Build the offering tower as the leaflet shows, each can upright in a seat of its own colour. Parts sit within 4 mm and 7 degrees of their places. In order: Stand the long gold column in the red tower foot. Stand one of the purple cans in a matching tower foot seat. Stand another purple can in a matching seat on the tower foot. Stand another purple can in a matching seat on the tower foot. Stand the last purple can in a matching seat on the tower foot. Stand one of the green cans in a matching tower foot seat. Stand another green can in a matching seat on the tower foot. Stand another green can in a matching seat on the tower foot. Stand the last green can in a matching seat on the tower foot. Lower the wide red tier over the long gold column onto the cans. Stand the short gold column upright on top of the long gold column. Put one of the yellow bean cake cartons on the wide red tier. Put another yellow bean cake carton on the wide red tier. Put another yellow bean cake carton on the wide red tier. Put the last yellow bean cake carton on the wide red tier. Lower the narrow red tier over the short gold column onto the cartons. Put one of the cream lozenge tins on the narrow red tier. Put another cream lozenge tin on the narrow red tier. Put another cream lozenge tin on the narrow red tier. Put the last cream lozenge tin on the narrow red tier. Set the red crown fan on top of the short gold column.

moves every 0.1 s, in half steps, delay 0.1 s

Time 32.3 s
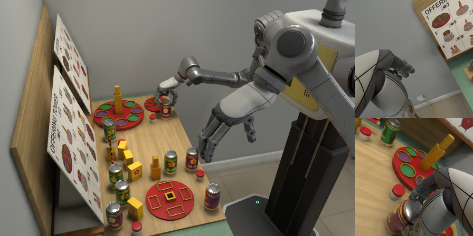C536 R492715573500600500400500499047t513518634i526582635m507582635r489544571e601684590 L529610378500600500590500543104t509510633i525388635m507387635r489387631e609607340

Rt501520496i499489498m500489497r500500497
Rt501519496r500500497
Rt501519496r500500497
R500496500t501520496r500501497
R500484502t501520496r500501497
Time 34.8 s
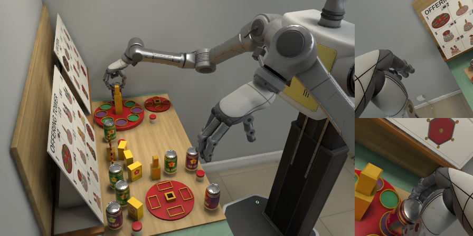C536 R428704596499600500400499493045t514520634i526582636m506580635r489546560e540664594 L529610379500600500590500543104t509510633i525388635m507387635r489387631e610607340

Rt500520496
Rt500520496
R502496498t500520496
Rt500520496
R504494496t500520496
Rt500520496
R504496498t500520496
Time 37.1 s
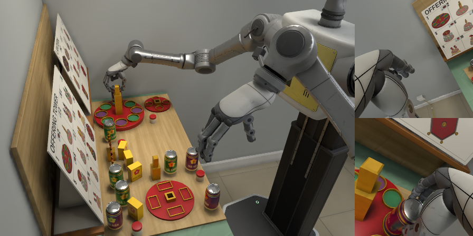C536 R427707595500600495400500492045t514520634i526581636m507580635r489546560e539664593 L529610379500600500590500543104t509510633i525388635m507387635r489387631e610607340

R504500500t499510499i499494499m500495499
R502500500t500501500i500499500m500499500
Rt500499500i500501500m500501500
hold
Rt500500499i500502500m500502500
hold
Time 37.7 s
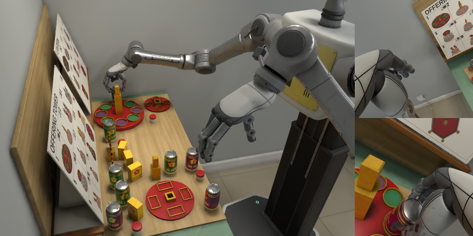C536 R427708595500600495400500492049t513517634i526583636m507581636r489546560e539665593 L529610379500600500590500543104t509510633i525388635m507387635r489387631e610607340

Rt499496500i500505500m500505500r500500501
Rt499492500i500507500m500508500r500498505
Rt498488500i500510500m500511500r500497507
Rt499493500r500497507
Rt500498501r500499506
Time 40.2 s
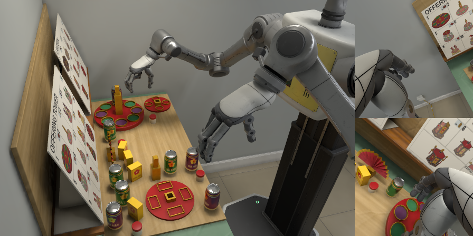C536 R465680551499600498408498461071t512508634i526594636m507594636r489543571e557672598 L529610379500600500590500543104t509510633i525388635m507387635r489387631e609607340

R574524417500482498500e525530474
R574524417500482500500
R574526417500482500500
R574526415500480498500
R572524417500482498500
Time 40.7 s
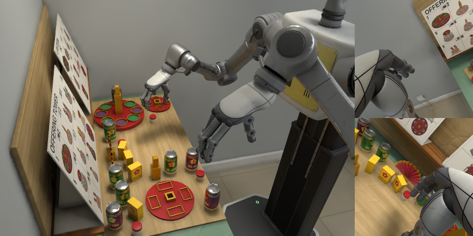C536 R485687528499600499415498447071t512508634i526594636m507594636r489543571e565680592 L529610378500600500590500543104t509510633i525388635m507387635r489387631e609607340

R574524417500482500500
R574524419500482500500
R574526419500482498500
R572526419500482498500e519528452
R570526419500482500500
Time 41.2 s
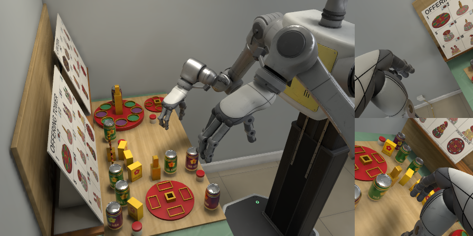C536 R503694506499600500425499434071t512508634i526594636m507594636r489543571e570686583 L529610378500600500590500543104t509510633i525388635m507387635r489387631e609607340

R568526421500482500500
R561526431500484500500
R551526445500488498500
R535524465500492498500
R520524482
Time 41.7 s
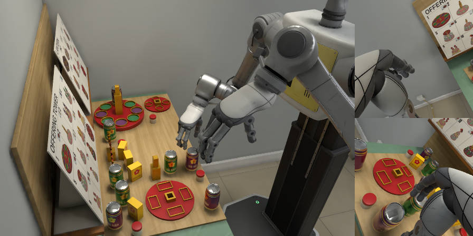C536 R520701487499600501435500424071t512508634i526594636m507594636r489543571e576692572 L529610378500600500590500543104t509510633i525388635m507387635r489387631e609607340

R508518494498498500500
hold
hold
R502500502
R502500502
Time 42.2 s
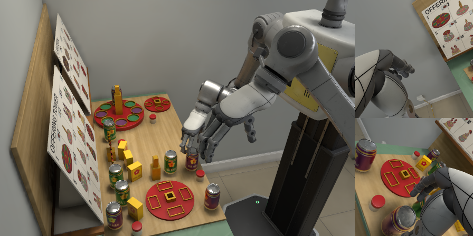C536 R522705484500600500437500423071t512508634i526594636m507594636r489543571e578693571 L529610378500600500590500543104t509510633i525388635m507387635r489387631e609607340

R500504502
R498516504
R498528504t501504500i500498500m500496500
R500534502t501505500i500496500m500495500
R500532502t501505500m500495500
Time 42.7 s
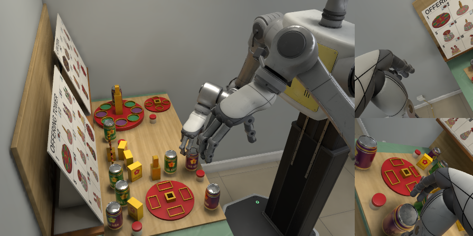C536 R522709485500600500437500423070t512508634i526594636m507594636r489543571e580692572 L529610378500600500590500543104t509510633i525388635m507387635r489387631e609607340

R500528502t501505500i500496500m500495500
R502520502i500496500m500495500
Rt501504501i500496500m500495500
Rt501504501i500495500m500494500
Rt501504500i500495500m500494500
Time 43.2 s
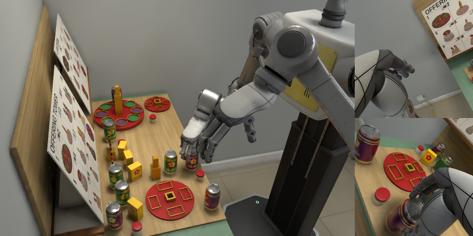C536 R522715485500600500437500423055t513515634i526588636m507585636r489543571e583692573 L529610378500600500590500543104t509510633i525388635m507387635r489387631e609607340

Rt501504500i500494500m500494500
Rt500499499i500494499m500500499
Ri500494500
Rt500506500i499498500m500496499
Rt501516498i499496499m500492498r500500497
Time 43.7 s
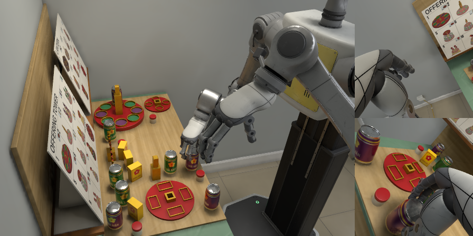C536 R522715485500600500437500423050t513516634i526581635m507582635r489543571e583692573 L529610378500600500590500543104t509510633i525388635m507387635r489387631e609607340

Rt502523496i499492498m500489497
Rt502523495i499491498r500500497
Rt502522496i499490498m500489497r500500497
Rt502521496r500500497
Rt501521496r500500497
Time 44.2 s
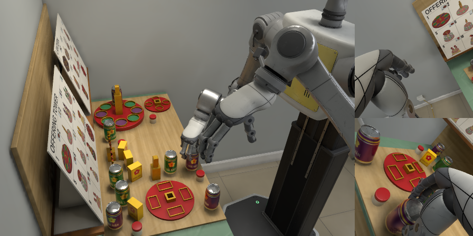C536 R522715485500600500437500423046t513519634i526581635m507581635r489543568e583692573 L529610378500600500590500543104t509510633i525388635m507387635r489387631e609607340

Rt501521496r500501497
R500500504t501521496r500501497
Rt501521496r500501497
Rt501521496r500501497
Rt501521496
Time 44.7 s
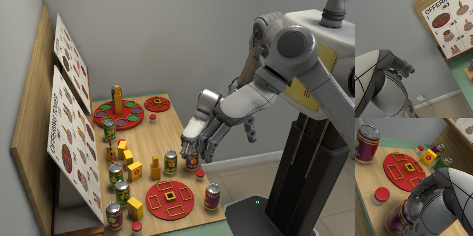C536 R522715485500600500437500423046t513519634i526581635m507581635r489544563e583692574 L529610378500600500590500543104t509510633i525388635m507387635r489387631e609607340

Rt501521496r500501499
R500498502t501521496r500502499
R500488502t501521496
R498474504t501521496
R488460512t501521496
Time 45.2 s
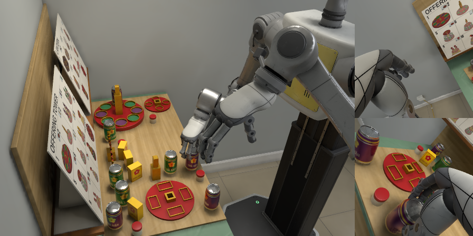C536 R521714485500600500437500423046t513519634i526581635m507581635r489547560e582692574 L529610378500600500590500543104t509510633i525388635m507387635r489387631e609607340

R474454524500502498500t501521496
R455456539t501521496m500488497
R437462553500502500500t501521496
R427472563500502500500t501521496
R421478566500504500500t501521496
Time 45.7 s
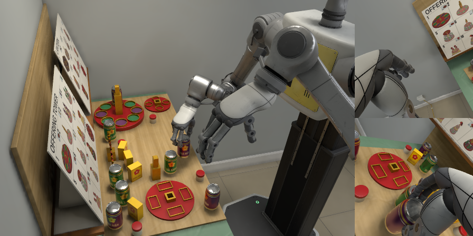C536 R510704494500600500436500423046t513519634i526581635m507581635r489547560e573689578 L529610378500600500590500543104t509510633i525388635m507387635r489387631e609607340

R419484568t501521496
R419490568500504502500t501521496
R419494570500504502500t501521496
R417494570500504500500t501521496e469472529
R417496568500504500500t501521496
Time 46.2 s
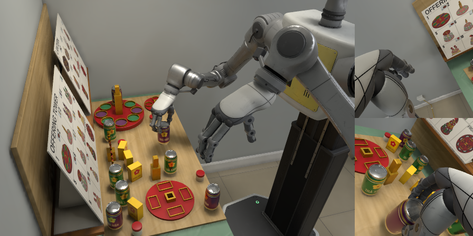C536 R489702512501600500434501425046t513519634i526580635m507580635r489547560e563680590 L529610378500600500590500543104t509510633i525388635m507387635r489387631e610607340

R419496566500504502500t501521496
R421496568500504502500t501521496
R421496570500504502500t501521496
R419496568500504502500t501521496
R419498568500504502500t501521496
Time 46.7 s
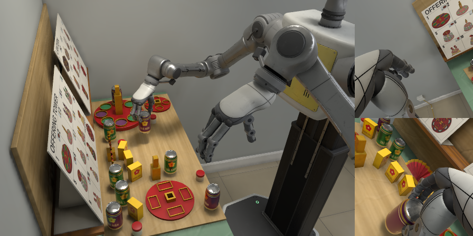C536 R467701530501600500431500427046t513519634i526580635m507580635r489547560e554672596 L529610379500600500590500543104t509510633i525388635m507387635r489387631e610607340

R419498568t501521496
R421500566500504502500t501521496e456476495
R427500559t502521496
R437500553502504502500t502521496
R451502543t502521496
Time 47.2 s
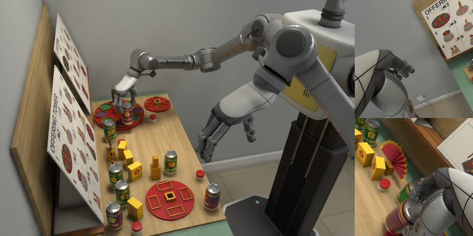C536 R446702547501600499429500429046t513519634i526580635m507580635r489547560e544665597 L529610379500600500590500543104t509510633i525388635m507387635r489387631e610607340

R463506533t502521496
R478510520t502521496
R492514508500502500500t502521496
R500510502t502521496
Rt502521496
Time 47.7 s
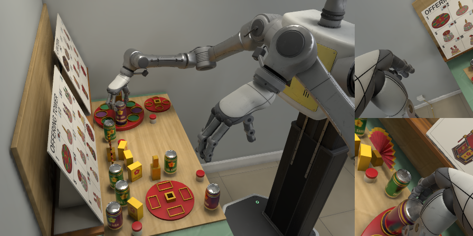C536 R439706553501600499428500430046t513519634i526580635m507580635r489547560e539662596 L529610379500600500590500543104t509510633i525388635m507387635r489387631e610607340

Rt502521496
Rt502521496
Rt502521496
Rt502521496
R502494498t502521496
R504494498t502521496
Rt502521496
Rt502521496
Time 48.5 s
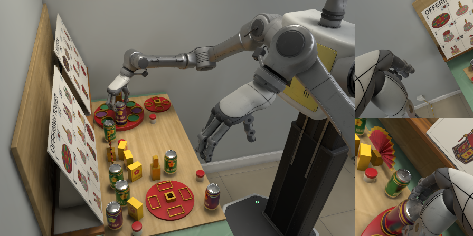C536 R439706553501600499428500430046t513519634i526580635m507580635r489547560e539662595 L529610379500600500590500543104t509510633i525388635m507387635r489387631e610607340

Rt502521496
R502496498t502521496
Rt502521496
R502496496502500502500t502521496
R502498496502498504500t502521496
R502498496502498504500t502521496
R502500496t502521496
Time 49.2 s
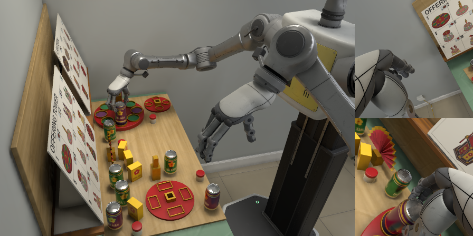C536 R438706552499600501429500430046t513519634i526580635m507580635r489547560e539662595 L529610379500600500590500543104t509510633i525388635m507387635r489387631e610607340

R502504498t502521496
R502508498t502521496
R502508500t502521496
R502506500t502521496
Rt502521496
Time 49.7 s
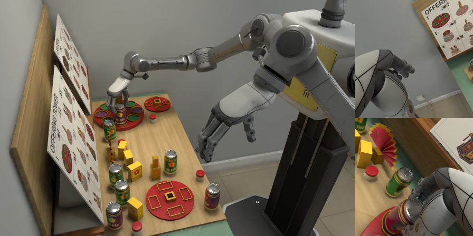C536 R438708552499600501429500430046t513519634i526580635m507580635r489547560e539663595 L529610379500600500590500543104t509510633i525388635m507387635r489387631e610607340

R504500498t501511498i499495499m500494498
R504500498t500501500i500499500m500499500
Rt500499500i500501500m500501500
R502498500
Rt500500499i500501500m500501500
Rt500499500i500501500m500501500
Rt499496500i500505500m500505500r500500501
Rt499492500i500508500m500509500r500498505
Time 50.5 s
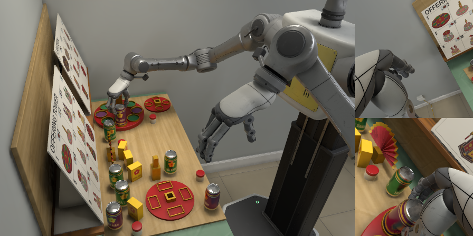C536 R438709552499600501429500430050t513516634i526582635m507582635r489547560e539664594 L529610379500600500590500543104t509510633i525388635m507387635r489387631e610607340

Rt499492500i499511500m500511500r500499505
Rr500499506
Rt500498500r500499505
Rm500501500r500499505
R506492498r500498504
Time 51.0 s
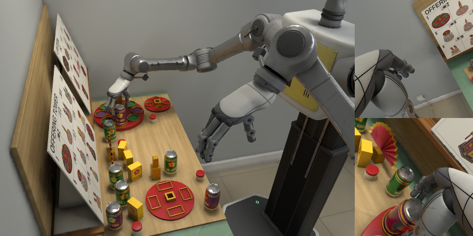C536 R438709552499600501429500430071t512507634i526594635m507594635r489545567e539664594 L529610379500600500590500543104t509510633i525388635m507387635r489387631e610607340

R510484498
R520476490
R531476473
R547480455
R559484439500498500500
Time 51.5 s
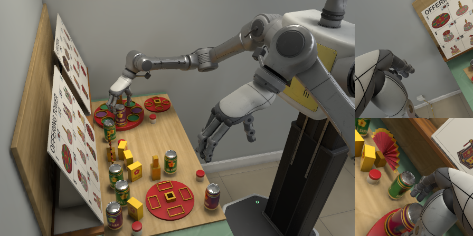C536 R442705549499600501429500430071t512507634i525594635m507594635r489543571e541664596 L529610379500600500590500543104t509510633i525388635m507387635r489387631e610607340

R569488427e526530486
R572490419500498500500e526534480
R574494415500496500500e524534476
R574496415e519534472
R574496415
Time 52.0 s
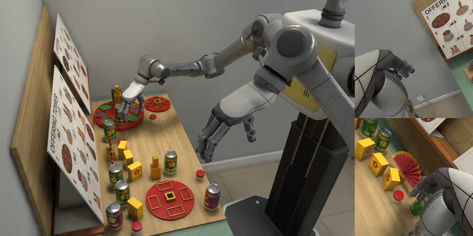C536 R459703530498600501430499429071t512508634i525594635m507594635r489543571e549671593 L529610379500600500590500543104t509510633i525388635m507387635r489387631e609607340

R574498415500498498500
R574498415498496498500
R574498415498496498500
R572498417
R572498417500498498500
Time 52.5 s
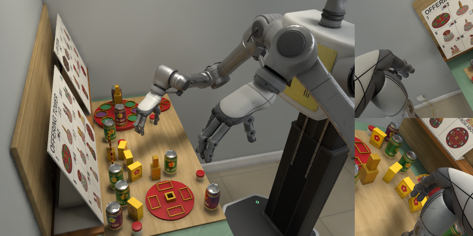C536 R476702510498600501431499427071t512508634i525594635m507594635r489543571e554680584 L529610378500600500590500543104t509510633i525388635m507387635r489387631e609607340

R572498417e513532440
R574496415500496500500e515532436
R572496415
R572498417500496500500
R574498417
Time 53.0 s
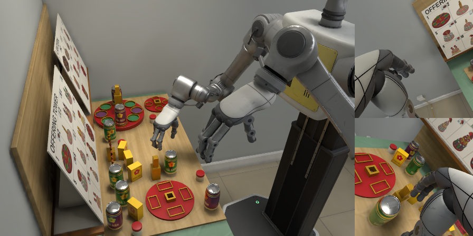C536 R496702485498600501433500426071t512508634i525594635m507594635r489543571e558688569 L529610378500600500590500543104t509510633i525388635m507387635r489387631e609607340

R574498417498498498500
R572498417498498498500
R572498417500496498500
R572498417
R572500417e493502442
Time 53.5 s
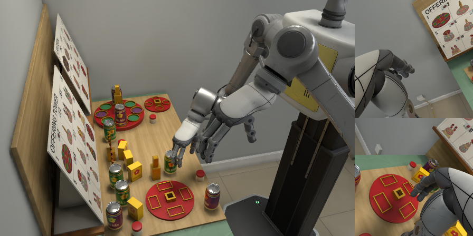C536 R515702462499600501434500425071t512508634i525594635m507594635r489543571e563694551 L529610378500600500590500543104t509510633i525388635m507387635r489387631e609607340

R572502419498498500500e469492457
R569502423498496500500e447484463
R561504433e453484461
R549508445e457484467
R535512463498498498500e470488479
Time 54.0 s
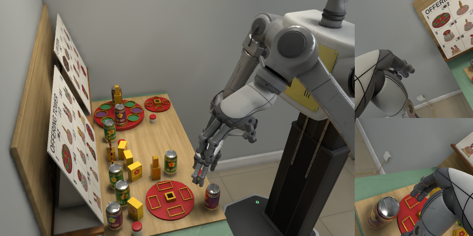C536 R533703441498600501436500423071t512508634i525594635m507594635r489543571e556692538 L529610378500600500590500543104t509510633i525388635m507387635r489387631e609607340

R518516482e484494492
R506514496
R502506502
hold
hold
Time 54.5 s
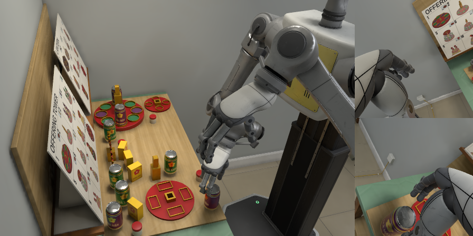C536 R538706435499600500436500423071t512508634i525594635m507594635r489543571e553691535 L529610378500600500590500543104t509510633i525388635m507387635r489387631e609607340

hold
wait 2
R500500504
R500500506
hold
hold
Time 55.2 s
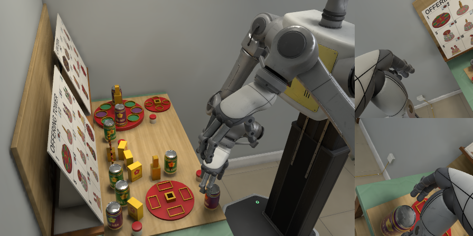C536 R538706436499600500436500423071t512508634i525594635m507594635r489543571e553691536 L529610378500600500590500543104t509510633i525388635m507387635r489387631e609607340

R500498502
R500500502
R502508502
R502520502500500498500t500502500i500498500m500498500
R502528502t501505500i500495500m500495500
R500532504t501505500i500495500
R500528504t501505500i500495500m500495500
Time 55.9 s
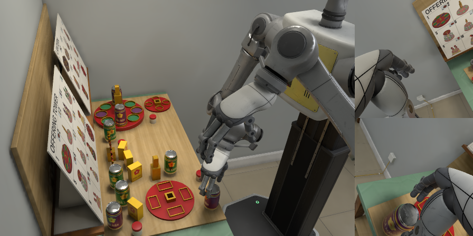C536 R538710436500600500436501423067t512509634i525592635m507592635r489543571e554692537 L529610378500600500590500543104t509510633i525388635m507387635r489387631e609607340

R500522504t501505500i500495500m500495500
R502512502i500495500m500495500
R502504502t501504500i500495500m500495500
Rt501504500i500495500m500495500
Ri500495500m500495500
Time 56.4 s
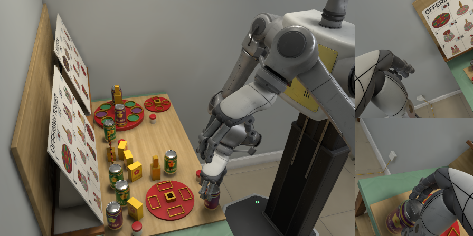C536 R538715436500600500436500423053t513516634i525585635m507585635r489543571e555692539 L529610378500600500590500543104t509510633i525388635m507387635r489387631e609607340

Rt500499500i500495500m500495500
Rt500503500i500499500m500498499
Rt501512499i500496500m500496499r500500498
Rt502521497i499493499m500493498r500500497
Rt502521496i499491498m499491497r500500497
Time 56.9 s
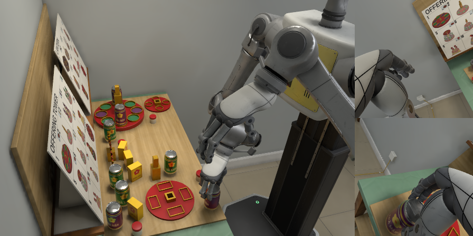C536 R538715436500600500436500423048t513517634i526581636m507581635r489543571e555692539 L529610378500600500590500543104t509510633i525388635m507387635r489387631e609607340

Rt502522496i499489498m499489497r500500497
Rt501521496i499488498r500500497
Rt501521496r500500497
R500496502t501521496r500501497
R500486502t501521496r500501497
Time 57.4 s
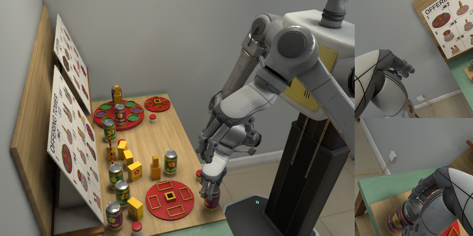C536 R538715436500600500436500423046t513519634i526580636m506580635r489543565e555692539 L529610378500600500590500543104t509510633i525388635m507387635r489387631e609607340

R500470504t501521496r500501497
R498452512t501521496r500501497
R494438524t501521496
R485434550t501521496r500501499e472488521
R477438572500498500500t501521496r500502499e469486547
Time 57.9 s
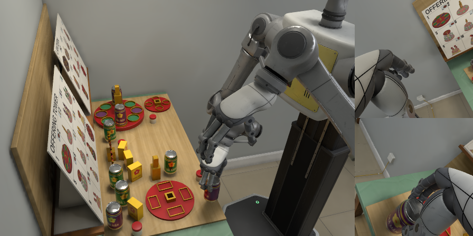C536 R537705439500600500437500423046t513519634i526580636m506580635r489545561e554692538 L529610378500600500590500543104t509510633i525388635m507387635r489387631e609607340

R470450593t501521496e475486570
R468466603t501521496e484484586
R466480609t501521496
R466490609502498500500t501521496
R466498609t501521496
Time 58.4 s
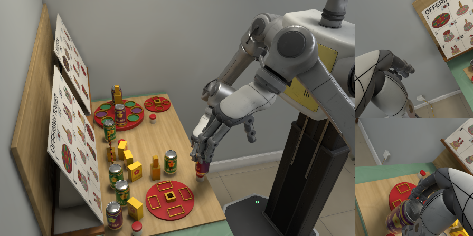C536 R529695464500600500437500422046t513519634i526580636m506580635r489547560e549688558 L529610378500600500590500543104t509510633i525388635m507387635r489387631e609607340

R466502605t501521496
R470500589500498500500t501521496m501490498e555496571
R471498573t501521496i498489498e632556481
R473500567t501521496e678588401
R472504579t501521496e665572367
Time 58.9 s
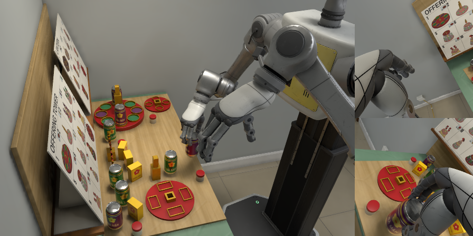C536 R520696487501600499439499421046t513519634i526580636m507580636r489547560e564687577 L529610379500600500590500543104t509510633i525388635m507387635r489387631e610607340

R464506593t501521496e596534416
R454506601t501521496e528504495
R446506603t501521496e489488546
R444504601502498500500t501521496e477482560
R444502597502498502500t501521496e475480560
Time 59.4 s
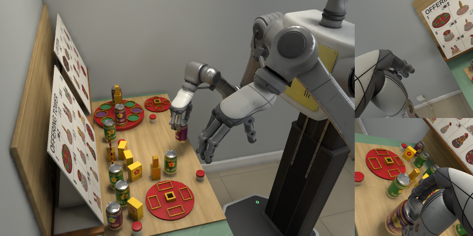C536 R508697511501600499439500421046t513519634i526580636m507580636r489547560e585695566 L529610378500600500590500543104t509510633i525388635m507387635r489387631e609607340

R442502593t501521496e473478557
R438502591t501521496e469476553
R436502591t501521496e463474547
R432502589t501521496e461474543
R430502587t501521496e457474537
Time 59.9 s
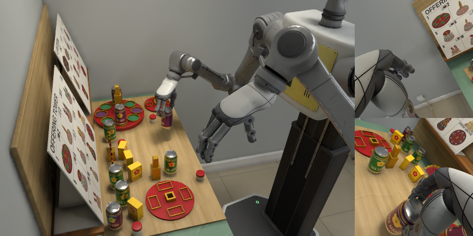C536 R492699536500600500440500420046t513519634i526580636m507580636r489547560e578689581 L529610378500600500590500543104t509510633i525388635m507387635r489387631e609607340

R430500585502498502500t501521496e453472535
R430502585t501521496e451470531
R430502583t501521496e449468527
R430502583500500500500t501521496e446466525
R430502583t501521496e444466523
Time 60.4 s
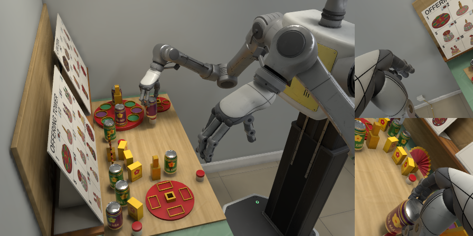C536 R473700558500600500441500419046t513519634i526580636m507580636r489547560e567681590 L529610379500600500590500543104t509510633i525388635m507387635r489387631e609607340

R434504579t501521496e446466517
R439506571502500502500t501521496e448468513
R451506557t501521496
R463508545t501521496
R479510528t501521496
